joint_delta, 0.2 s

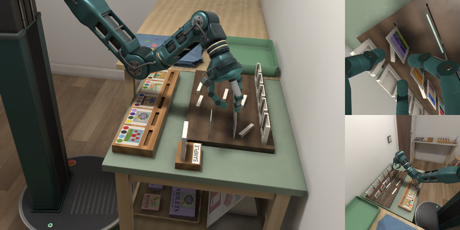R joints 25 42 95 -23 -92 -141, 582 -273 123, 28 -5 -96, -32 94 -14, 44, tips 0 -37 153, 16 9 153, -32 18 153. Torso joints 561. Base. Camera 376 -1119 649, 4 83 -56, 100 -2 3

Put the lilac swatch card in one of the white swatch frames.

R505500446504553519501t500500500i500500500m500500500 B500500500
